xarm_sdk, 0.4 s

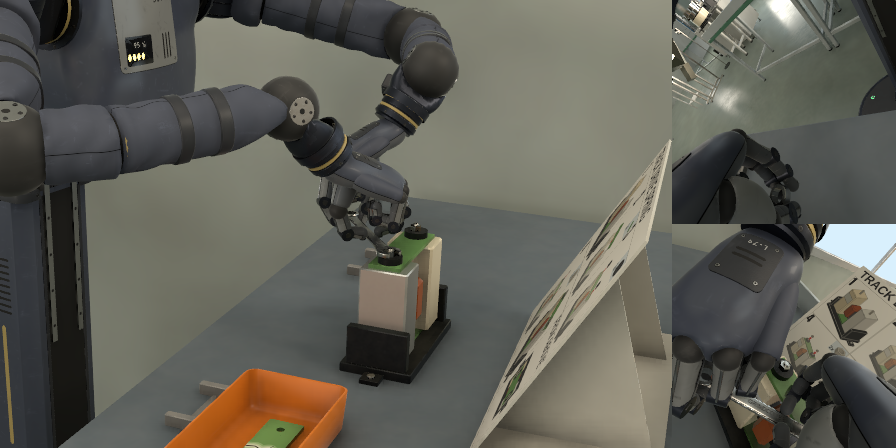R 522 -60 139, -2 16 -99, 69 71 10, 3, tips 18 33 106, 19 56 109, 6 45 65, -10 41 58, -22 41 53. L 456 1 137, 10 -10 -99, 70 72 0, 7, tips 15 -35 124, 23 -57 125, 6 -58 125, -10 -40 66, -22 -39 60. Base. Camera 1103 -1195 585, -46 83 -32, 87 50 3
right.set_servo_cartesian([521.7, -60.2, 138.6, 174.3, -7.2, 136.4])
right.set_gripper_position(25)
right.move_thumb(17.9, 32.8, 106.5)
right.move_index(18.8, 56.5, 108.5)
right.move_middle(6.4, 44.7, 65.0)
right.move_ring(-9.8, 41.3, 57.8)
right.move_little(-21.6, 40.5, 52.9)
left.set_servo_cartesian([455.9, 1.4, 137.0, 180.0, 8.1, 135.9])
left.set_gripper_position(65)
left.move_thumb(14.8, -35.5, 124.5)
left.move_index(23.4, -57.5, 124.8)
left.move_middle(6.1, -58.2, 125.5)
left.move_ring(-9.9, -40.4, 66.2)
left.move_little(-21.7, -39.0, 59.9)
base.move(0.0, 0.0, 0.0)

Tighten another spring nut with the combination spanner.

right.set_servo_cartesian([514.5, -57.0, 138.2, 174.4, -6.8, 137.0])
right.set_gripper_position(0)
right.move_thumb(17.6, 35.4, 105.2)
right.move_index(19.6, 51.8, 106.0)
right.move_middle(6.4, 44.7, 64.8)
right.move_ring(-9.9, 41.4, 57.4)
right.move_little(-20.9, 39.7, 53.3)
left.set_servo_cartesian([447.8, 3.9, 137.4, 180.0, 8.1, 136.2])
left.set_gripper_position(48)
left.move_thumb(15.2, -37.5, 124.0)
left.move_index(23.2, -57.8, 125.6)
left.move_middle(6.1, -57.0, 125.3)
left.move_little(-21.5, -39.0, 60.0)
base.move(0.1, 0.0, 0.0)
